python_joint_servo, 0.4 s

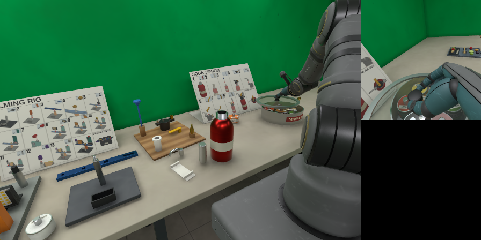R joints 57 41 7 91 141 15 -87, 503 -445 138, 79 7 -61, 9 -100 0, 11, tips 12 23 104, 13 55 105, 6 38 53. Torso joints 509. Base. Camera -58 337 415, 84 -36 -40, -42 -90 -8
arm.servo_j([0.994, 0.714, 0.120, 1.597, 2.465, 0.257, -1.526])
arm.gripper.move(0.011)
arm.move_thumb(0.012, 0.023, 0.104)
arm.move_index(0.013, 0.055, 0.105)
arm.move_middle(0.006, 0.038, 0.053)
torso.move(0.509)
base.move(0.000, 0.000, 0.000)

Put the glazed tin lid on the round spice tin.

arm.servo_j([0.910, 0.856, 0.006, 1.438, 2.623, 0.284, -1.545])
arm.gripper.move(0.000)
arm.move_thumb(0.013, 0.033, 0.101)
arm.move_index(0.014, 0.043, 0.102)
